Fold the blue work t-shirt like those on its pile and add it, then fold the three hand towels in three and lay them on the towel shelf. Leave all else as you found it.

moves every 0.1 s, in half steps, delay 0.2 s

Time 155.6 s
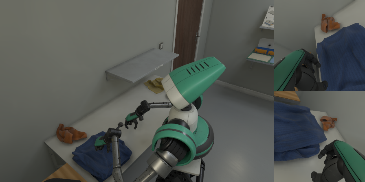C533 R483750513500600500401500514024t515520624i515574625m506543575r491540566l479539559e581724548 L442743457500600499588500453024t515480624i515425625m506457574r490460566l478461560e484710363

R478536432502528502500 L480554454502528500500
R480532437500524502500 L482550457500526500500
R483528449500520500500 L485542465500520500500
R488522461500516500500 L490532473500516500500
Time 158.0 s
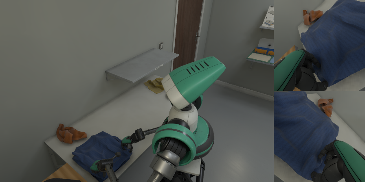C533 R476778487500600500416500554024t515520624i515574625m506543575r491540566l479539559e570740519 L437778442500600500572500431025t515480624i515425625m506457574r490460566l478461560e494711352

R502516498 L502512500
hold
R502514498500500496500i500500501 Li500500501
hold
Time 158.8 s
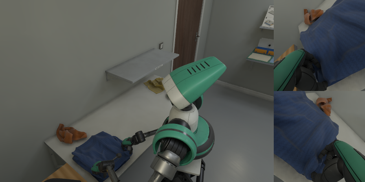C533 R476779486498600501417498556025t515519625i514575625m506543575r491540566l479539559e570740518 L437779442499600501573501432024t515481625i515426625m506457574r490460566l478461560e494712352

Ri501499500
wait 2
Rt500500499
Ri501499501
hold
Rt500503500i501497500 Lt500497500i500504500
R500514500t500504500i500494500 Lt500494500i500507500
Rt500504500
Rt500504500 Lt500495500i500508500
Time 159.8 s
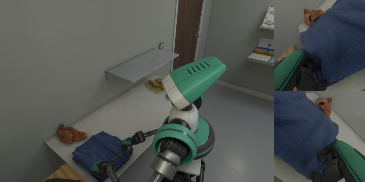C533 R476779486498600501417498556024t515520624i515574625m506543575r491540566l479539559e570740518 L437779443499600501573502432023t515479625i515427626m506457574r490460566l478461560e494712352

Rt500504500i501494500 L502512498t500495500i500504499
Ri501494500 Lt500495500i501503499
Rt500504500i501498500 Lt500495500
Rt500504500 Lt500495500
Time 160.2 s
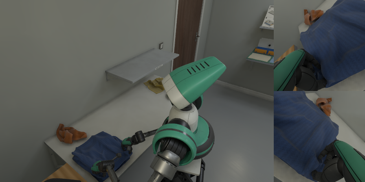C533 R476779486498600501417498556018t515524624i514572626m506543574r491540566l479539559e570740518 L437779443499600501573502432016t515473625i514429626m506457574r490460566l478461560e494712353

Rt500504500 Lt500495500i500502500
Rt500504500 Lt500494500i500501500
Rt500504500i501498500 Lt500494500
R502514500t500504500 Lt500494500
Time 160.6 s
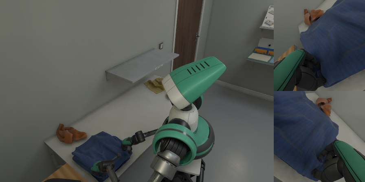C533 R476779486498600501417498556015t515528624i514573626m506543575r491540566l479539559e570740518 L437779443499600501573502432012t515469625i514428626m506456574r490460566l478461560e494712353

Rt500504500i501498500 Lt500493499
Rt500504500i501499500 Lt500493499
Rt500504500 Lt501493499
Rt500505500
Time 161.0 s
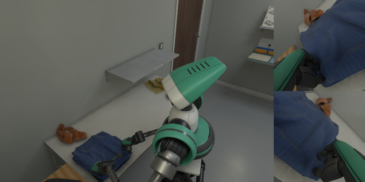C533 R476779486498600501417498556011t515532625i514573625m506543575r491540566l479539559e570740518 L437779443499600501573502432006t514463625i514428626m506456574r490460566l478461560e494712353

Rt500505500i501500500 Lt501494500
Rt500505499 Lt500494500
Rt500506499
Ri500501500 Lt501495498i501505499
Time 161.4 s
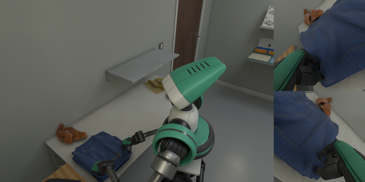C533 R476779486498600501417498556008t515536625i515574625m506543575r491540566l479539559e570740518 L437779443499600501573502432001t515458625i514428626m506456574r490460566l478461560e494712353

Lt501486495i502516497m500500498r500500498l501500498
Rt500504500 Lt503478491i504524494m500500497r500500497
Ri501502501 Lt503478490i504526492m500500497l501500497
Rt501505500 Li503522493m500500497r500500497
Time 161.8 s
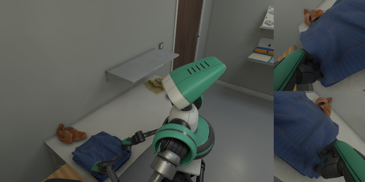C533 R476779486498600501417498556005t515539624i514574624m506543575r491540566l479539559e570740518 L437779443499600501573501432000t515451623i515431625m506456573r490460565l479461559e494712353

Rt501507500 Li503522493m500500497r500500497l501500497
Lt502482492m500500497
Ri500501501 Lm500500497r500500497l500500498
Rt501512496i501490499m500500498r499500499l500500499 Lm500500497l500500498
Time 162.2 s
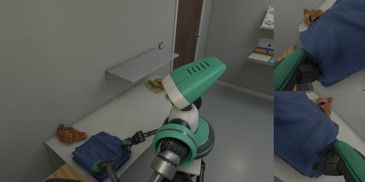C533 R476779486498600501417498556002t515542626i515575625m506543575r491540566l479539559e570740518 L437779443499600501573501432000t516449623i515433625m506456569r491460561l480461555e494712353

Rt502520492i503481497m500500497r499500497l500500497 Lm500500497r499500497l500500498
Rt503526489i504475494m500500497r500500497l501500497 Li504523493m500500497r499499498l500499498
Rm500500497r500500497 Lm500500497
Ri503477494m500500497r500500497l501501498 L502510498m500500497r500499499l500499499
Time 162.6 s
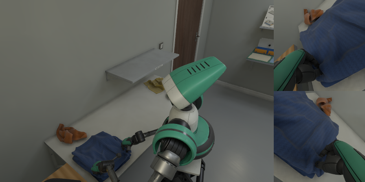C533 R476779486498600501417498556000t516551623i515572625m506544572r490540564l478539557e570740518 L437779443499600501573501432000t516448623i515433625m506455567r490460558l479461553e494712353

R502512500m500500497l501501498 L502510500t501481491i503523492m500500497r500499499l500499499
Rm500500497r500500497l500500498 Lr500499499
Rm500500497r500501497l500500498 L502510500r500499499l500499499
R502512500m500500497l500500498 L500510500r500499499
R500512502m500500497r500501498l500501498 Lr500499499
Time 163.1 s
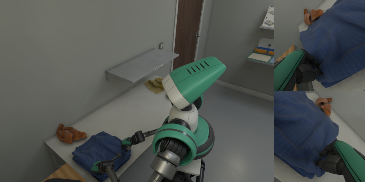C533 R475779486498600501417498556000t516551623i515571625m506544569r490540560l479540554e570740518 L437779443499600501573501432000t516449623i515434625m506455564r490459557l478459551e494712353

Rm500500497r500501498l500501498 L500508500
Rm500500497
R500510502m500500497r500501499l500501499 L498508500
Rr499501499 L498508502
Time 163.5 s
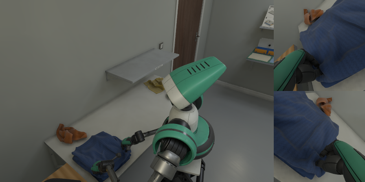C533 R475779487498600501417498556000t516551623i515570625m506545566r490541557l478541552e569740518 L437779443499600501573501432000t516449623i515434625m506455564r490458556l478458551e494712353

Rm500500497
R500510502r500501499
L498508502
R498510502r500501500
hold
Rt502520491 Lt502480491
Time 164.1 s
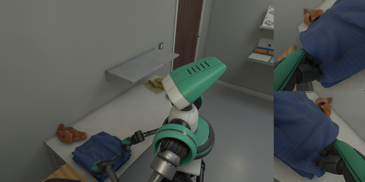C533 R475779487499600501417499556000t516551623i515570625m506545563r490543556l478542551e569740518 L437779443499600500573501432000t516449623i515434625m506455564r490458556l478458551e494712353

hold
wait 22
R497498506500500498500 L494496503500500500500
R493486511500500500500 L491482507
R487472515502500502500 L487470509502500502500
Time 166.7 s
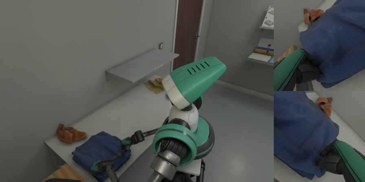C533 R475779487499600500417499556000t516551624i515570625m506546563r490543556l478542551e569740518 L437779443499600500573501432000t516449623i515434625m506455564r490458556l478458551e494712353

R485460515502500504500i503479494e485496513 L485458511504500504500e488486497
R483452518505500506500 L483452512505500506500
R481448518505500506500 L481448514505500506500
R476444520505500506500i504478493 L478444518505500506500
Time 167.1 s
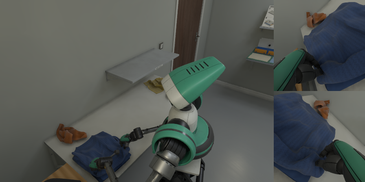C533 R472773490497600502417497556000t516551624i515569625m506546563r490543556l478542551e567740520 L434772445497600502573503432000t516449623i515434625m506455564r490458556l478458551e492710353

R474444520503500506500 L474444520507500505500
R470444523505500508500 L474444522507500505500
R470444525505500508500 L472444525505500506500
R470444525505500508500i502478493 L470444525505500506500
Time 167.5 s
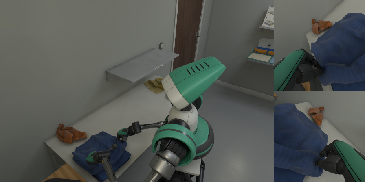C533 R467761494493600505417491556000t516551624i516569625m506546563r490543556l478542551e563739521 L429761449493600506573509432000t516449623i515434625m506455564r490458556l478458551e490708354

R470448527505500506500 L468446527507500505500
R468450527505500506500e469486513 L468450525507500505500
R470454525505500506500e469486515 L470454527505500506500
R472458525505500506500 L470458525505500506500
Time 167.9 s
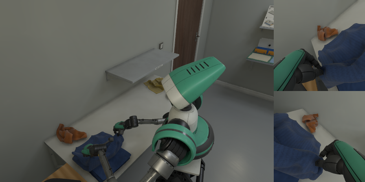C533 R461750499488599508418485555000t516551623i515569625m506546563r490543556l478542551e557737523 L422750454490599510573515433000t516449623i515434625m506455564r490458556l478458551e486707357

R474464522503500506500 L472464523505500506500
R478470518503500506500 L476470518505500506500
R483476516 L481476516
R491486509 L491486509
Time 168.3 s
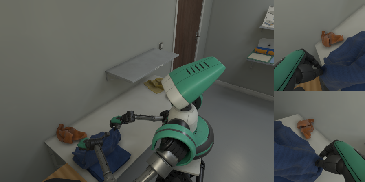C533 R455741504484598511418481555000t516551623i515569625m506546563r490543556l478542551e551735525 L416741460486598513572519433000t516449623i515434625m506455564r490458556l478458551e482707362

hold
hold
hold
hold
